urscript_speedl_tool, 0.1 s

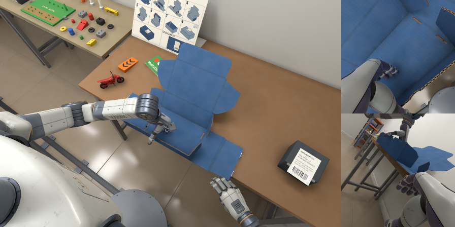R 151 869 131, -28 81 51, -40 -58 71, 70, tips 15 4 124, 21 89 126, 4 89 125, -12 90 122, -27 92 108. L -86 768 339, -28 89 -35, -57 -45 -68, 90, tips 15 8 124, 20 -96 127, 4 -98 125, -13 -99 122, -28 -99 105. Base. Camera 1588, -4 86 50, 100 5 0

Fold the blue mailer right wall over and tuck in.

speedl(in_tool([-0.020, 0.088, -0.126, -0.05, -0.17, -0.25]), a=5) # right
rq_move(69) # right
set_thumb([0.000, 0.000, 0.000]) # right
set_index([0.000, 0.000, 0.000]) # right
set_middle([0.000, 0.000, 0.000]) # right
set_ring([0.000, 0.000, 0.000]) # right
set_little([0.000, 0.000, 0.000]) # right
speedl(in_tool([0.000, -0.012, -0.005, -0.22, -0.01, -0.02]), a=5) # left
rq_move(121) # left
set_thumb([0.000, -0.024, -0.004]) # left
set_index([-0.002, 0.012, 0.001]) # left
set_middle([0.000, 0.000, 0.000]) # left
set_ring([0.000, 0.000, 0.000]) # left
set_little([0.000, 0.000, 0.000]) # left
set_base([0.000, 0.000, 0.00])
